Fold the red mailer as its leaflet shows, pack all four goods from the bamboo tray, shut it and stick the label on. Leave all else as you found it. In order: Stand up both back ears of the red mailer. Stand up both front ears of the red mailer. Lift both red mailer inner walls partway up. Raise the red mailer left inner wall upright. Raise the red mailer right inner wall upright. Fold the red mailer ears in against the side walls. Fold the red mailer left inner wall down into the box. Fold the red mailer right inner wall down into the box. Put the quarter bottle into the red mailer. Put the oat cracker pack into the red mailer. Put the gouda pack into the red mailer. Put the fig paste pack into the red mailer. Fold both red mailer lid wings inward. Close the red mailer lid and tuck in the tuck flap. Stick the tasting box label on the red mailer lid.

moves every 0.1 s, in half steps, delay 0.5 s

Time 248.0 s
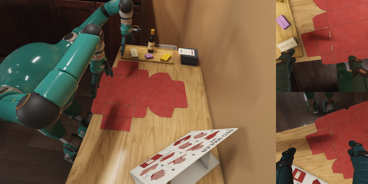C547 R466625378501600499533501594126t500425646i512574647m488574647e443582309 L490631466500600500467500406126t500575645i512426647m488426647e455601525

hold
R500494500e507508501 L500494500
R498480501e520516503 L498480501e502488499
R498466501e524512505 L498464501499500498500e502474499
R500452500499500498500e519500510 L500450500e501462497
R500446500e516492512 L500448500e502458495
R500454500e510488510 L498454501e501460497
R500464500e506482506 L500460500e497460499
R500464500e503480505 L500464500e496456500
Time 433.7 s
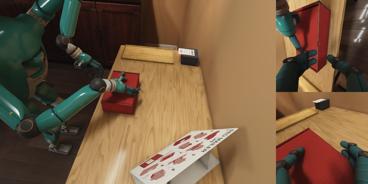C547 R498656409561553558566506425092t500445646i512553647m488557646e403637330 L451648418558581490420559513024t500521645i512480647m488480647e426553481

R505476497504500516500t500491500i500511500m500504500 L538470577506494494500t500502500e501504584
R503452494506498515500t500489500i500511500m500506500 L540468581506494494500e498508591
R497424481504500511500m500505500 L539468579506494494500e490506585
R484412472501502506500 L543472577506494494500e483500576
R470422457496508509500m500501500 L548478574508494493500e486508570
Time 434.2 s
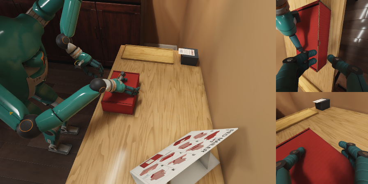C547 R498656409560554559566507426085t500450646i512549647m488555647e404636330 L452647421558581491420559513028t500523646i512478647m488478647e427554488

R456446445491516517500 L557484569508492493500e495524565
R450470439488522523500 L566496566508492493500
R450484439487524526500 L571502559506492494500
R450490439487524526500 L577508553505492493500
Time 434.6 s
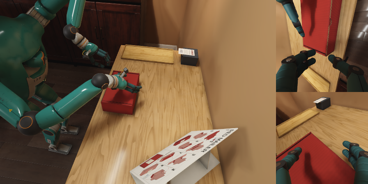C547 R498646407555558561566515426103t500440646i512560647m488560647e406631330 L460641436562579496422562512030t500524646i512477647m488477647e426555502

R448494440486522524500 L579512548507492492500
R448494440486522524500 L580514545508494493500
R450494439487524526500 L580514545508494493500
R451494440487524526500 L581514547506492494500e511516496
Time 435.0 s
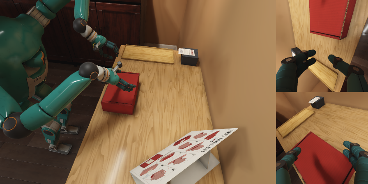C547 R489634396554567551556518419105t500439646i512560647m488561647e403621321 L472637452565576504424564512030t500524646i512477647m488477647e424559516

R451494440487524526500 L581514547505492493500e513516490
R448492440487522526500 L581514547507494492500
R448494440485522527500 L580514545508494493500
R451492440487524526500 L580512545506494494500
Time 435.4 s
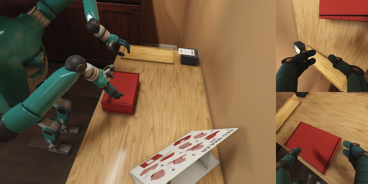C547 R478633382549580535537517409105t500439646i512560647m488561647e398613314 L489639463568572511427567511030t500524646i512477647m488477647e425563519

R453494439487524526500 L578514546505492493500
R451494440487524526500 L578514546507492492500
R451494440487522526500e479464487 L580514545507494492500
R464496456490516519500e483464491 L557510532504496495500
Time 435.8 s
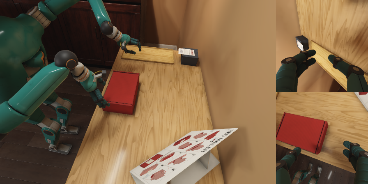C547 R465631367536592517514513402105t500439646i512560647m488561647e393605309 L509643474571568519430571511030t500524646i512477647m488477647e429569517

L524504514
hold
hold
hold
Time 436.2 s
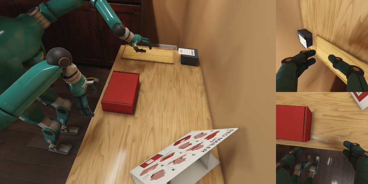C547 R456630355522597504497505400105t500439646i512560647m488561647e390601307 L524645483573564525432573510030t500524646i512477647m488477647e432574514

hold
hold
hold
hold
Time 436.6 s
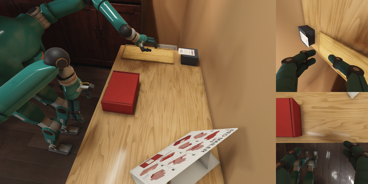C547 R451630349514599499490500401105t500439646i512560647m488561647e388597305 L532646487573562527434574510030t500524646i512477647m488477647e434577512

B501501500
B505505499
B511511498
R504502503 L504504503500500500500 B517519496
B523525495
B527529494
B530532494
B531533494
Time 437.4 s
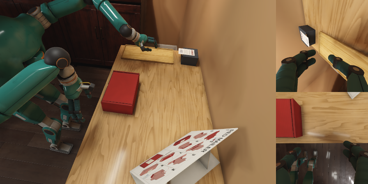C547 R452630350514599499490500401105t500439646i512560647m488561647e389597306 L533646488574562527434574511030t500524646i512477647m488477647e435577512

L500500500 B530533494
B528530494
B525527494
B520522495
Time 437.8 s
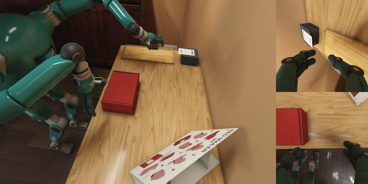C547 R463630358514599499488500401105t500439646i512560647m488561647e398597314 L546646494574562526434574512030t500524646i512477647m488477647e447577519

B515516497
B508509499
hold
hold
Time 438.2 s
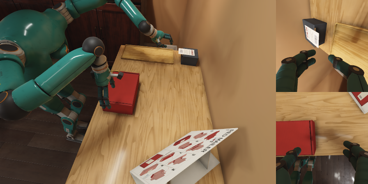C547 R477630367514599498487500401105t500439646i512560647m488561647e411597324 L562647502574562525434574513030t500524646i512477647m488477647e464577529

hold
hold
hold
hold
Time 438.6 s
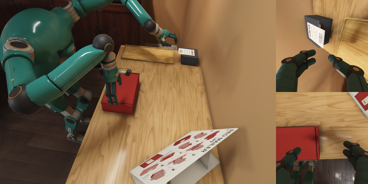C547 R483630371513599498486500401105t500439646i512560647m488561647e418597330 L569647505575562524434574513030t500524646i512477647m488477647e473577534

hold
Rt500504500i500498500m500497500 L509514500497500486500
Rt500512500i500489500m500489500 L517530497495500471500
Rm500488500 L519538497495500466500
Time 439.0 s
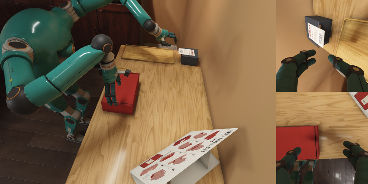C547 R482630371514599498486500401105t500439646i512560647m488561647e417597329 L568646505575562524434574513030t500524646i512477647m488477647e472577533

Rt500508500i500489500m500488500 L520534496492500465500
Rt500504500i500489500m500488500 L522534495492500465500
Rt500503500i500489500m500488500 L522534495493500467500
Rt500505500i500489500m500488500 L523532496494500469500e512548473
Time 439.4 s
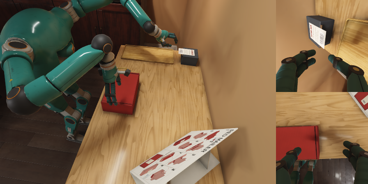C547 R482630371514599498486500401097t500443646i512557647m488557647e417597329 L570649505581554523442581512030t500524646i512477647m488477647e473580534

Rt500507500i500488500m500488500 L525534495493500472500e513526438
Rt500509500i500488500m500488500 L528522493495502475500e514516422
Rt500509500i500489500m500495500 L536508491497502481500e509522433
Rt500511500i500494500m500495500 L529506495498500488500e504528459
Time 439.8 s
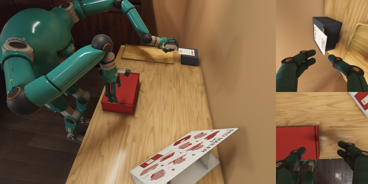C547 R482630371514599498486500401077t500451646i512545647m488544647e417597329 L575655503591537521461592508030t500524646i512477647m488477647e476589533

Rt500512500i500496500m500496500 L515504498
Rt500503499i500497499m500496499
Rt500509498i500491498m500491498
Rt500503499i500498499m500498499
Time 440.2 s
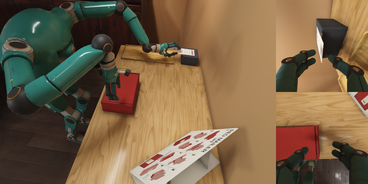C547 R482630371514599498486500401055t500459646i512532647m488530647e417597330 L581660502596519519480598505030t500524646i512477647m488477647e479596521

Rt500509498i500495499m500496499
Rt500500501i500504501m500504501
hold
R497500499
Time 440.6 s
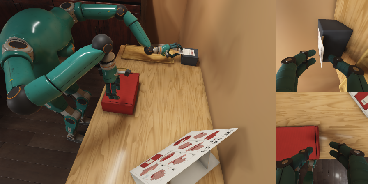C547 R482630371514599498486500401040t500469646i512526647m488526646e417597330 L584661502597516519483599504030t500524646i512477647m488477647e479600516

hold
hold
hold
Lt500495500i500506500m500505500
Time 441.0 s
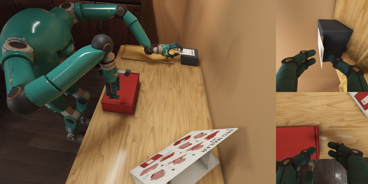C547 R482630371514599498486500401032t500474645i512523646m488524646e417597330 L584661502597516519483599504030t500524646i512477647m488477647e479600516

hold
Lt500495500i500506500m500505500
Lt500495500i500506500m500505500
Lt500495500i500506500m500505500
Lt500495500i500506500m500505500
Lt500495500i500506500m500505500
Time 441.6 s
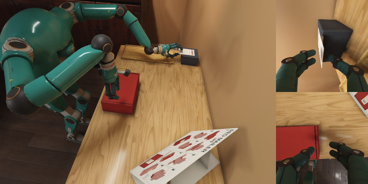C547 R482630371514599498486500401036t500473646i512526647m488526646e417597329 L584661502597516519483599504026t500522646i512479647m488479647e479600516

Lt500495500i500506500m500505500
Lt500495500i500506500m500505500
Lt500495500i500506500m500506500
Lt500495500i500502499m500506500
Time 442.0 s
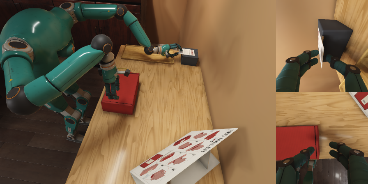C547 R482630371514599498486500401036t500473646i512526647m488526646e417597329 L584661502597516519483599504015t500517646i512485647m488484647e479600516

Lt500498499i500504498m500502499
L500500500t500492496i500509496m500505497
Lt500487493i500514494m500509495
Lt500485492i500514494m500510495
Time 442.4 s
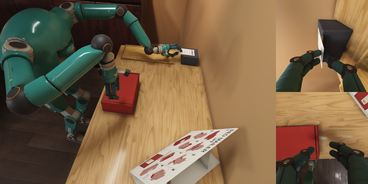C547 R482630371514599498486500401036t500473646i512526647m488526646e417597329 L584661502597516519483599504003t500511646i512491647m488490647e479600516

Lt500485492i500515493m500511495
hold
hold
L497482499500500504500e499482514
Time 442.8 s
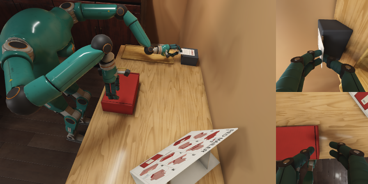C547 R482630371514599498486500401036t500473646i512526647m488526646e417597329 L584661502597516519483599504000t500508646i512492647m488493646e479600516

L497456499501500506500e497464527
R500498500 L499424498501500506500i500513494e494444531
L496406493e489440538
L472420474
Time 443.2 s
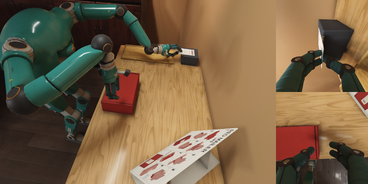C547 R482630371514599498486500401036t500473646i512526647m488526646e417597329 L584661502597515519484599504000t500507645i512493647m488494646e479600516

L443446456500498500500
L424474441
L414490436
L410498436499498498500
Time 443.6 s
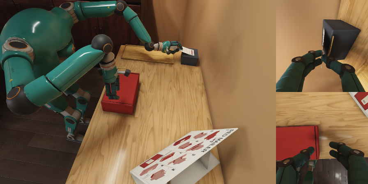C547 R482630371514599498486500401036t500473646i512526647m488526646e417597329 L584652502596518520480598504000t500507644i512495647m488494646e478593520

L410500436
L409502434
L410500433
L410500433
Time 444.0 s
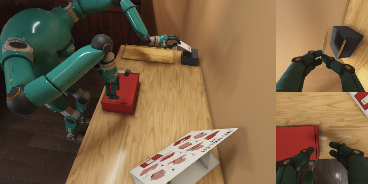C547 R482630371514599498486500401036t500473646i512526647m488526646e417597329 L573640493596519520480598504000t500507644i512495647m488494646e476582524

L409500434501498497500e496488436
L410500436e492486424
L411500435e492498429
L409500434500498500500e491504430
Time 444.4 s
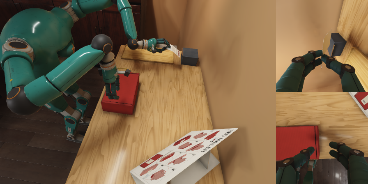C547 R482630371514599498486500401036t500473646i512526647m488526646e417597329 L551639478596518520480598504000t500507644i512495647m488494646e475577516

L411498435e480496415
L411498435500498500500e467482404
R501502502 L409498434499498498500e454478393
R506506515501500502500 L409500434e438472388
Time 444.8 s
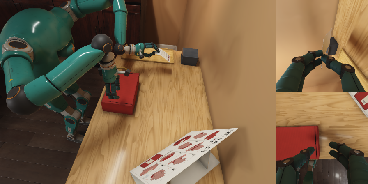C547 R482630371514599498486500401036t500473646i512526647m488526646e417597329 L531639463596517521482598504000t500507644i512495647m488494646e474575502

R511508528500500504500e522488515 L410498433e424472389
R513514536499500507500e530490520 L410502436500498500500e418480397
R515510535501502506500 L410498433e421490411
R515514535501502506500 L415502428500498500500e422500422
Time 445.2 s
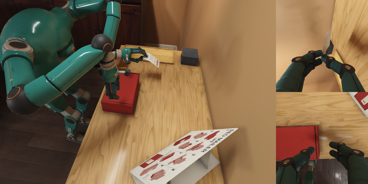C547 R482630371514599498486500401036t500473646i512526647m488526646e417597329 L514639451596517522482598503000t500507644i512495647m488494646e470574488

R514514533501500506500 L425504423e430514431
R514514533501500506500e526498522 L443510410
R515510535500500504500e524486523 L463514404
R516512537500500504500e525492525 L472524408
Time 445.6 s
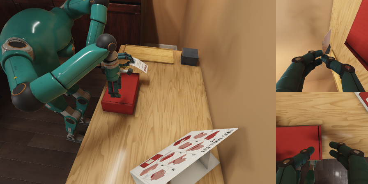C547 R484631376511599498486500401036t500473646i512526647m488526646e421595332 L494639437596516523483598503000t500507644i512495647m488494646e455568465

R513512536501500506500 L481530424501500502500
R514512533501500506500 L487532457500500504500
R513512532501500506500 L495532487501502506500
R508506523 L500520500
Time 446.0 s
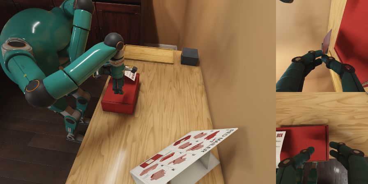C547 R487634383506600499485500401036t500473646i512526647m488526646e428596337 L478640420596516524483599503000t500507644i512495647m488494646e440571450

L501508502
hold
hold
R498508505 L496510493501498513500
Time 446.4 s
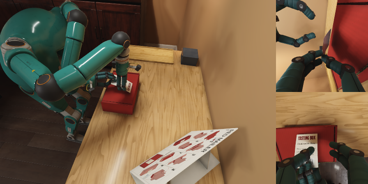C547 R490637390501600500485500401036t500473646i512526647m488526646e434596343 L473646405595518525481598503000t500507644i512495647m488494646e433583442

R496516514 L493520488504496528500
R495520519 L495520491505498534500
R493518520 L499516498504500537500
R493516520 L500510500504500537500
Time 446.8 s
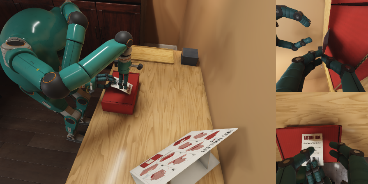C547 R491638393500600500485500401036t500473646i512526647m488526646e436596346 L473648405595519524480598504000t500507644i512495647m488494646e433584441

R495516519 L503506501506500536500
R495518519 L504504500506500536500
R494520517 L506502499504500532500
R492530511 L504500500502500520500
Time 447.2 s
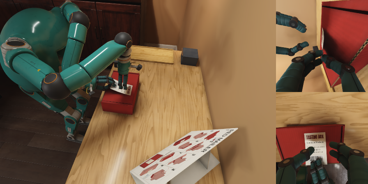C547 R490640396500600500485500401036t500473646i512526647m488526646e436598346 L472652403591533526464593506000t500507644i512495647m488494646e436584443

R491540505
R494542501
R497536499 L500500500
R498528501
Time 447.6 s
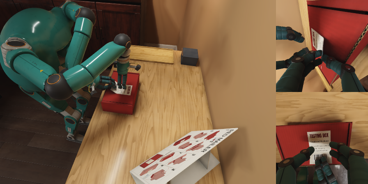C547 R489644400500600500485500401036t500473646i512526647m488526646e438600347 L472654403579555528441580509000t500507644i512494647m488494646e443581448

R500518500
R500516500
R500516500 L498498501
hold
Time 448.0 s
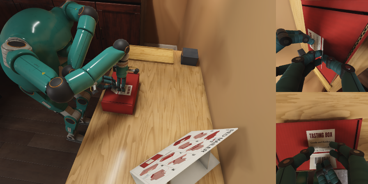C547 R487652401500600500485500401036t500473646i512526647m488526646e437604347 L473654403573562528434574510000t500507644i512494647m488494646e445581450

hold
Ri500499501
hold
hold
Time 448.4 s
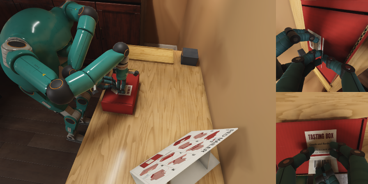C547 R487654402501600500485500401036t500473645i512526646m488526646e437605347 L473654403574562528434574510000t500507645i512495647m488494646e445581450

Lt500493497i500507497m500506497
Ri500499502 Lt500499500i500501500m500501500
L500496500t500502500i500498500m500498500
Rm500499501 Lt500503500i500497500m500497500
Rt500499501 Lt500504500i500496500m500496500
Rm500499500 Lt500507500i500491500m500492501
Lt500508500
Ri500499501m500500499 Lt500508499m500495500
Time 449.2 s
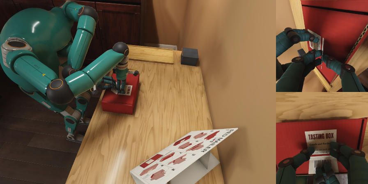C547 R487654402501600500485500401036t500473645i512527646m488526646e437605347 L473654403574562528434574510000t500507645i512494647m488494646e445581450

hold
Rm500501500 Lt500504500
Lt500503500m500499500
L500498500
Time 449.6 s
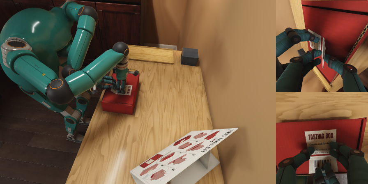C547 R487654402501600499485499401036t500473646i512526647m488526647e437605347 L473654403574562528434575510006t500513646i512490647m488490646e445581450

L503498501t500502501
L504496500
Rt500498500 Lt500500501
hold
L502500499t500499500
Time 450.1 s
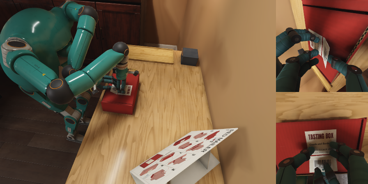C547 R487654402501600499485500401036t500473646i512526647m488526646e437605347 L473654403574561528434575509017t500519645i512484647m488485646e445580450

L498500501t500499500
L496502500
Ri500500501 L492502502t500498500
L489500501
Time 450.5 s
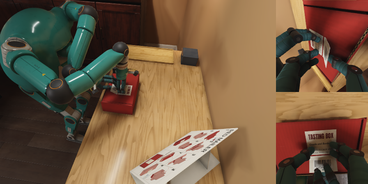C547 R487654402501600499485500401036t500473646i512526647m488526647e437605347 L473653403574561528434575510019t500521645i512484647m488484646e445580450

L488498502t500498500
Rt500499501 L486498503501500502500t500498499
L485498502t500498499
L485498502
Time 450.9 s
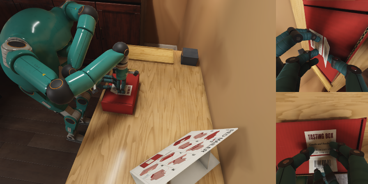C547 R487654401501600499485499401036t500473645i512526646m488526647e437605347 L473653403574561528434575509018t500520646i512484647m488484646e445580450

hold
Lt500498498
Ri500500502
hold
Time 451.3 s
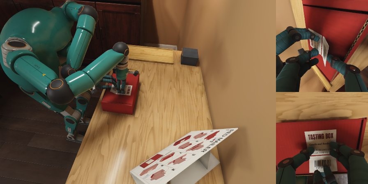C547 R487654402501600499485500401036t500473645i512526646m488526647e437605347 L472653403574561528434575509017t500519647i512484647m488484646e445580450

Ri500501502 Lt500500501
hold
L504504500
hold
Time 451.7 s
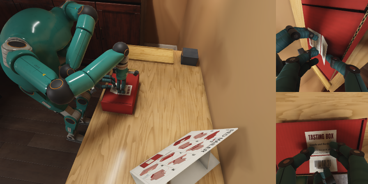C547 R487654402501600500485500401036t500473645i512526646m488526647e437605347 L470653404574561529434575510015t500517645i512484647m488484646e444579450

hold
Ri500502501
hold
L502502499
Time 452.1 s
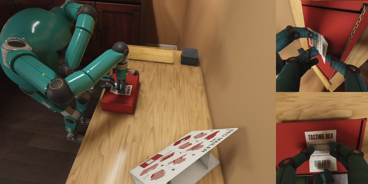C547 R487654402501600499485500401036t500473646i512525647m488526647e437605347 L469653404573562529434574510015t500517646i512484647m488484646e444580450

L497502499
L493502499
L491500500
Ri500502502 L489500501
hold
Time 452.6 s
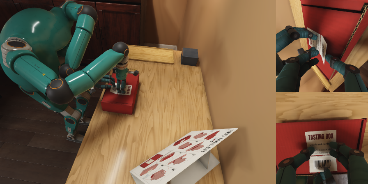C547 R487654402501600500485500401036t500473646i512526646m488526647e437605347 L470653404573562529434574510015t500517646i512484647m488484646e444580450

hold
hold
R499506498i500503502 L499480539
R502494499 L496458580
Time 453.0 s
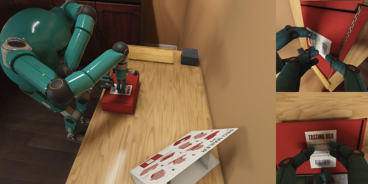C547 R487654402501600500485500401036t500473646i512526646m488526647e437605347 L468653404573562529434574510015t500517646i512484647m488484646e444580449

R512484498t500499500 L502454599501496497500
R523480496t500500499 L507464604500492496500
R525492495i500499499 L513470605501492493500
R523506496t500501500i500498498 L517472605501492493500
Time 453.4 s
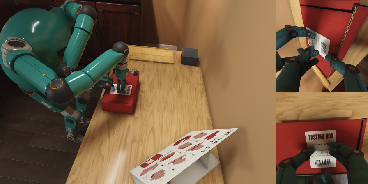C547 R487654402501600500485500401036t500473646i512525647m488526647e437605347 L467653405573562529434574510015t500517646i512484647m488484646e444579449

R515514498 L517472605500490496500
R509520500 L515472606500490496500
R502518499 L516474603501490493500e513462568
R499514498 L516474603501490493500
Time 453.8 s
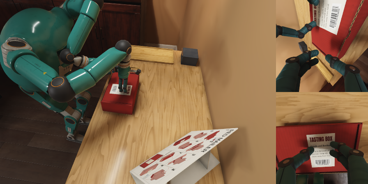C547 R490651401500600500485500401038t500472646i512528648m488526647e438604348 L468644426574560530435576507015t500517646i512484647m488484646e451567462

R499514498 L516472603501490493500
R499512498i500500501 L517474596502492495500
R499504498 L511486560501494497500
R497494499 L503496519
